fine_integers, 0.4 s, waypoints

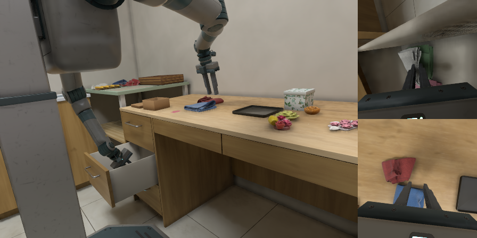R 762 122 814, 24 -1 -97, -4 -100 0, 40. L 386 426 372, 61 -2 -79, -79 3 -61, 11. Base. Camera -164 -670 962, 62 75 -23, 75 -65 -9
76176,12247,81436,31106,-576,3817,4042,38607,42647,37210,-18110,18793,-6457,1124,0,0,0

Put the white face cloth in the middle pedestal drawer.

76144,12272,81461,31108,-575,3818,4042,37939,42691,36334,-18343,19063,-6030,900,14,-5,0
